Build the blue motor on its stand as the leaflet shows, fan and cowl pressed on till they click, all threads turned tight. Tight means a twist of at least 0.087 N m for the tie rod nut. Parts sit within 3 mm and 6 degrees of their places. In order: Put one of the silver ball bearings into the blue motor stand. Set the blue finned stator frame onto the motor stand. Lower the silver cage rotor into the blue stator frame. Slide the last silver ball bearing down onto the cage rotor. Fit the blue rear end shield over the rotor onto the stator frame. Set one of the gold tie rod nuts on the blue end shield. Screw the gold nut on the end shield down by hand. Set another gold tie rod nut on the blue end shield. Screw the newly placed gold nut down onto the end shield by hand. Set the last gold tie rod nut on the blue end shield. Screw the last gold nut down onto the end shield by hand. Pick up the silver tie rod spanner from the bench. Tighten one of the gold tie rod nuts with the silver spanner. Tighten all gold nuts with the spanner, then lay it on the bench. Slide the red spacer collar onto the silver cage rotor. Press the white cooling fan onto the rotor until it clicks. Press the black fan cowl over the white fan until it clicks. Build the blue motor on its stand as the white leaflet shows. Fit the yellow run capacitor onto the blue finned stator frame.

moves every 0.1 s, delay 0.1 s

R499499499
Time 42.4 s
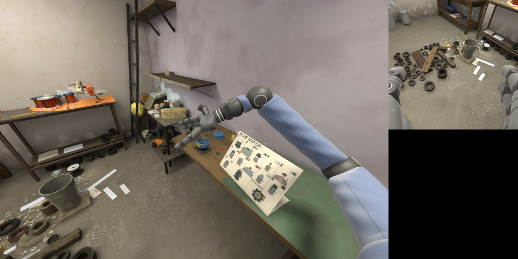C529 R484587384414550504504498600152t500408677i515590678m485590678e639602340 E498529

R500499499501500499500
R502498500503499497500
R504498501506498494500
R506498503509497491500
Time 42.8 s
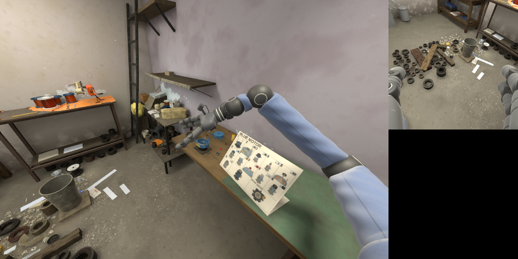C529 R485587384416554505502494600152t500408677i515590678m485590678e639599341 E498529

R507498503511496489500e502468507
R509498503511495487500e507456505
R510497504512495486500e507451504
R510497504513496487500e506452502
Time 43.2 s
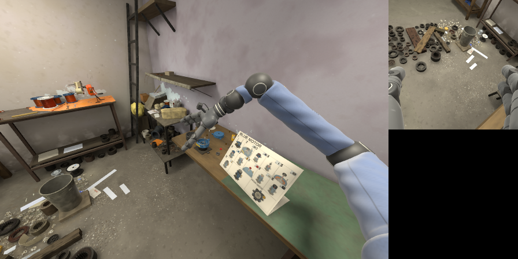C529 R490587387426567510492477597152t500408677i515590678m485590678e640581344 E498529

R510498503512496487500e506454500
R510498504512495487500e505455499
R510498504512495487500e503455497
R510498504513496487500e500458497
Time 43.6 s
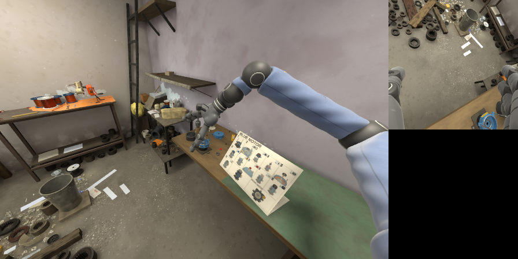C529 R495587389439577518480462590152t500408677i515590678m485590678e642561344 E498529

R510498503513496486500e500459497
R509497503512496487500e498458496
R509499503512496487500e498462495
R510499504512496487500e498463494
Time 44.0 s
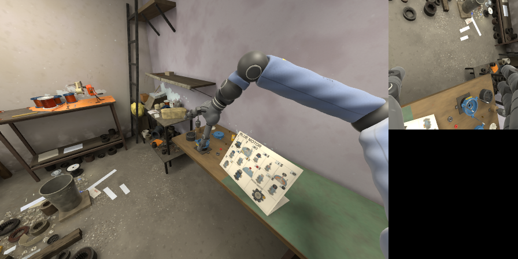C529 R501587392453583530465451580152t500408677i515590678m485590678e641543342 E498529

R510499504512496487500e496464494
R509498503513495487500e495464493
R509498502513495487500e495465492
R509499503512496487500e494465492
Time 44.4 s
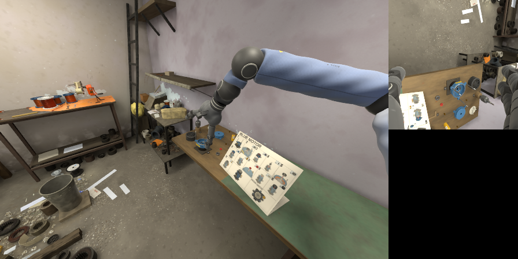C529 R506587394466584543450445567152t500408677i515590678m485590678e639527339 E498529

R509499503512496487500e492466492
R510499503512496487500e492468492
R509499502511496488500e492471492
R507499502510496489500e492471491
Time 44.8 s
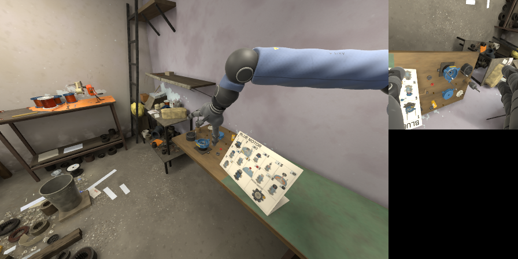C529 R511588397479580556436446554152t500408677i515590678m485590678e635512336 E498529

R506500502508497491500e493476492
R504499501506498494500e496483493
R501498500503499497500e498491496
R500499498501500499500
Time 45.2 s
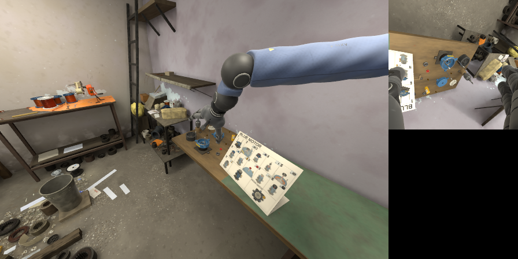C529 R514588398484577562429447546152t500408677i515590678m485590678e632503334 E498529

R499499498
hold
hold
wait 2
R498498498
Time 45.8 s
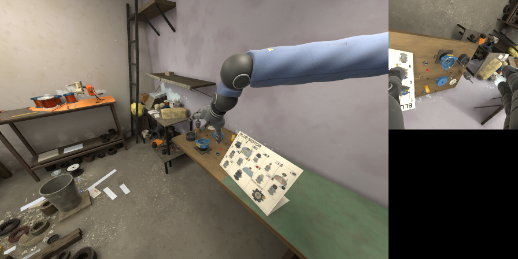C529 R514588398484577562429447546152t500408677i515590678m485590678e631502334 E498529

R497498497
hold
hold
R499498499
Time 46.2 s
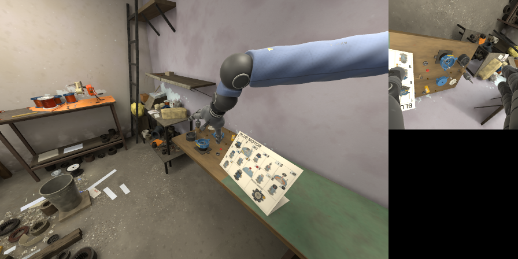C529 R513588397484577562429447546152t500408677i515590678m485590678e631502334 E498529

hold
B502500500
B505501499
B509503498
B514504497
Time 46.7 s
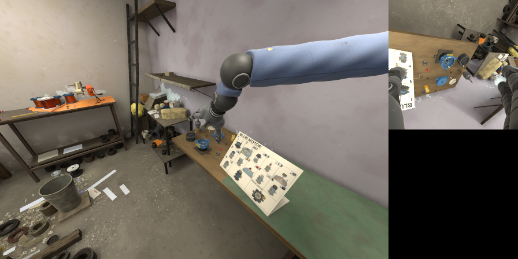C529 R513588398484576562429447546152t500408677i515590678m485590678e630502334 E498529

B519505496
B524507496
B528508495
B531508494
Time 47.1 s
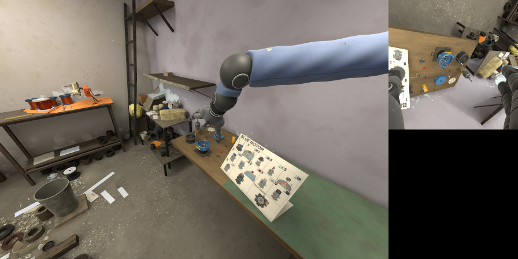C529 R513588398484577562429447546152t500408677i515590678m485590678e631502334 E498529

B535509493
B539511493
B542512492
B545512492
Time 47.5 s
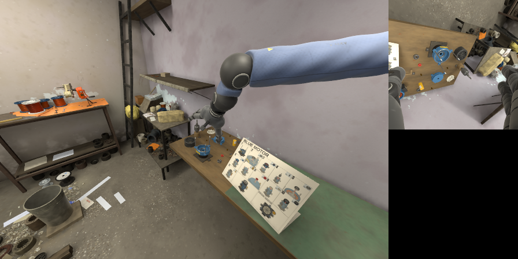C529 R513588398484577562429447546152t500408677i515590678m485590678e631502334 E498529

B547513491
B549513491
B551513490
B552514490
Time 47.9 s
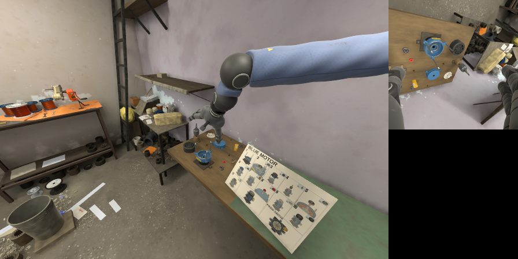C529 R513588398484577562429447546152t500408677i515590678m485590678e631502334 E498529

B553515490
B554514490
B554514490
B552514490
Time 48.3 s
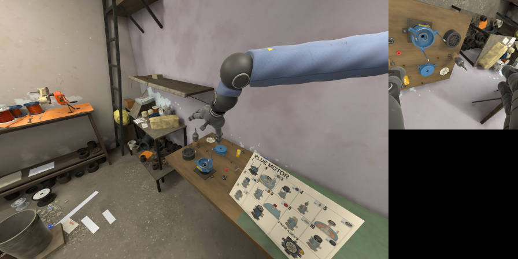C529 R513588398484577562429447546152t500408677i515590678m485590678e631502334 E498529

B551514490
B551514491
B550514491
B547513491
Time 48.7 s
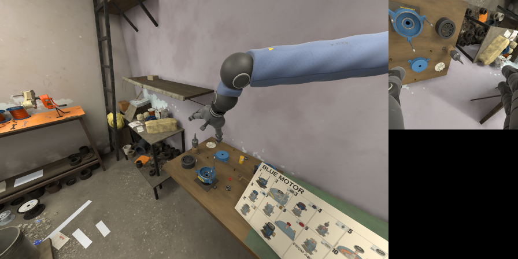C529 R513588397484577562429447546152t500408677i515590678m485590678e631502334 E498529

B544512492
B542511492
B539510492
B535509493
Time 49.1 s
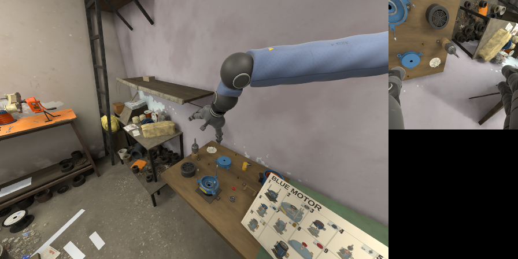C529 R513588397484577562429447546152t500408677i515590678m485590678e631502333 E498529

B531509494
B528508495
B524506496
B519505497
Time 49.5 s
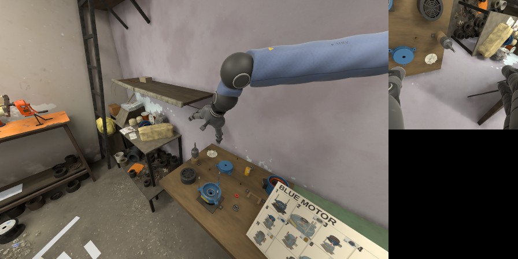C529 R513588397484577562429447546152t500408677i515590678m485590678e631502333 E498529

B514504497
B510503498
B505502499
hold
